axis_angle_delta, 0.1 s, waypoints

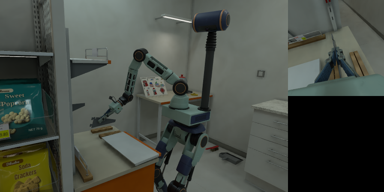R 488 -346 123, 83 0 -56, 0 -100 0, 2. Base. Camera 972 885 585, -57 -80 -20, -82 57 3

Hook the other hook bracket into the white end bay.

position: 1.6 4.9 1.3; rotation: 0.04 1.00 0.00 2.1; gripper: 0.0
base: 0.0 0.0 0.0
